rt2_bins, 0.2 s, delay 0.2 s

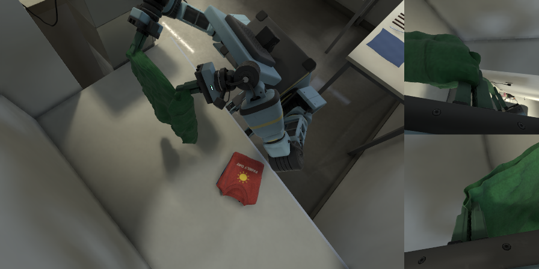R 598 -192 508, 74 36 -57, -61 1 -79, 3. L 551 42 534, 73 -51 -46, 15 -54 83, 5. Base. Camera 751 385 1117, -28 -29 -92, -84 54 8

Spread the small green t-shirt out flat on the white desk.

0 146 125 119 121 122 119 245 150 126 120 133 126 132 255 128 128 128
